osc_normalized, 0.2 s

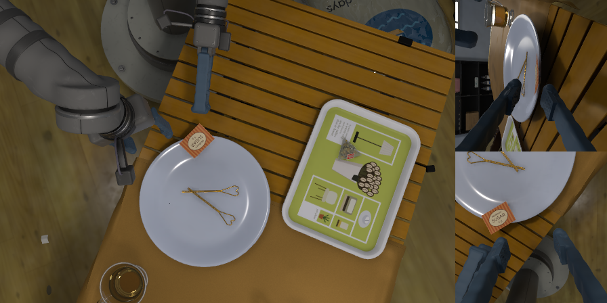R 504 -47 143, 0 14 -99, 26 -96 -13, 60. L 434 59 71, 89 -22 -40, -39 10 -91, 28. Camera 686 85 959, -16 2 -99, 12 99 0

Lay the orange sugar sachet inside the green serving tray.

[-0.003, -0.003, 0.002, 0.000, 0.000, 0.000, 0.03, 0.000, 0.000, 0.000, 0.000, 0.000, 0.000, 0.60]
